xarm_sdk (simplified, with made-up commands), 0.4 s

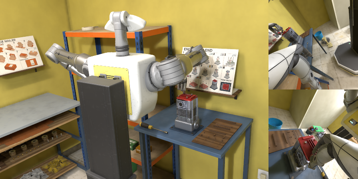R 618 -8 239, 0 0 -100, -86 -52 -1, 2, tips 18 38 123, 18 65 124, 7 49 68, -11 46 61. L 312 360 116, 0 0 -100, -30 95 0, 74, tips 9 10 133, 16 -112 134, 6 -47 81, -11 -43 72. Base. Camera -827 -788 817, 73 61 -31, 62 -78 -8
right.set_servo_cartesian([617.5, -7.6, 238.9, -179.7, 0.0, -58.9])
right.set_gripper_position(19)
right.move_thumb(17.6, 38.3, 122.7)
right.move_index(18.4, 65.1, 123.9)
right.move_middle(6.8, 48.7, 68.2)
right.move_ring(-10.7, 46.1, 61.0)
left.set_servo_cartesian([311.6, 359.7, 116.5, 179.8, 0.1, -162.5])
left.set_gripper_position(604)
left.move_thumb(8.7, 10.2, 133.0)
left.move_index(16.4, -112.5, 134.2)
left.move_middle(6.2, -46.8, 80.7)
left.move_ring(-10.7, -43.4, 71.9)
base.move(0.0, 0.0, 0.0)

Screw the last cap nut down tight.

right.set_servo_cartesian([616.0, -8.2, 241.0, -179.7, -0.2, -12.1])
right.set_gripper_position(50)
right.move_thumb(17.0, 35.5, 122.7)
right.move_index(18.1, 66.8, 124.0)
right.move_middle(6.8, 46.9, 77.7)
right.move_ring(-10.6, 43.3, 70.5)
left.set_servo_cartesian([311.4, 360.0, 116.4, 179.8, 0.1, -162.5])
left.set_gripper_position(606)
left.move_thumb(8.8, 10.4, 133.3)
left.move_index(16.6, -112.6, 134.2)
left.move_ring(-10.7, -43.4, 71.8)
base.move(0.0, 0.1, 0.0)
